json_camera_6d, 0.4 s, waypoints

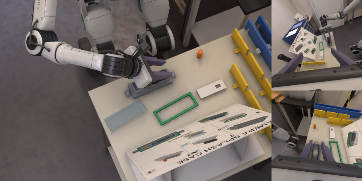R 97 -72 1405, 62 0 78, 42 85 -34, 40. L 375 -259 1232, -58 77 26, -54 -61 58, 128. Base. Camera 1359, 1 -37 -93
{"right": {"position": [0.097, -0.072, 1.405], "rotation": [0.662, -0.534, -0.526, 0.416, 0.845, -0.335], "gripper": 0.040}, "left": {"position": [0.375, -0.259, 1.232], "rotation": [-0.607, -0.193, -0.771, -0.542, -0.608, 0.579], "gripper": 0.128}, "base": [0.000, 0.000, 0.000]}

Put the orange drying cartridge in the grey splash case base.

{"right": {"position": [0.206, -0.138, 1.441], "rotation": [0.634, -0.529, -0.564, 0.411, 0.848, -0.334], "gripper": 0.044}, "left": {"position": [0.375, -0.258, 1.232], "rotation": [-0.607, -0.193, -0.771, -0.542, -0.608, 0.579], "gripper": 0.128}, "base": [0.000, 0.000, 0.000]}
